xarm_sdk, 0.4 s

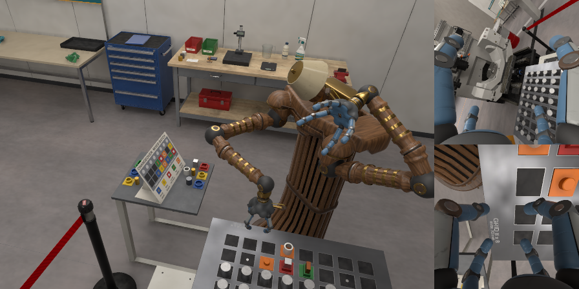R 456 210 1015, 0 -1 -100, 99 11 0, 94, tips 0 -57 178, 57 0 179, 0 57 179, -57 0 178. L 336 339 1656, 95 16 -28, 10 -97 -22, 195, tips 0 110 179, 110 0 179, 0 -110 179, -110 0 179. Base. Camera 1163 1062 2346, -37 -71 -61, -90 44 3
right.set_servo_cartesian([455.8, 209.6, 1014.7, 180.0, 0.5, 96.6])
right.set_gripper_position(407)
right.move_thumb(0.0, -56.5, 178.4)
right.move_index(57.0, -0.1, 178.7)
right.move_middle(-0.4, 56.7, 178.6)
right.move_ring(-56.7, -0.3, 178.5)
left.set_servo_cartesian([335.9, 339.4, 1655.5, -141.9, -69.0, -30.2])
left.set_gripper_position(850)
left.move_thumb(0.0, 109.8, 178.8)
left.move_index(109.8, 0.0, 178.8)
left.move_middle(0.0, -109.8, 178.8)
left.move_ring(-109.8, 0.0, 178.8)
base.move(0.0, 0.0, 0.0)

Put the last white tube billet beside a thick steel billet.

right.set_servo_cartesian([395.6, 308.7, 1013.8, 179.9, 0.1, 96.7])
right.set_gripper_position(408)
right.move_thumb(0.0, -56.6, 178.4)
right.move_index(56.6, -0.5, 178.6)
right.move_middle(-0.4, 56.8, 178.6)
right.move_ring(-56.5, -0.3, 178.2)
left.set_servo_cartesian([336.1, 339.3, 1655.6, -141.9, -69.0, -30.3])
base.move(-0.1, 0.1, 0.0)
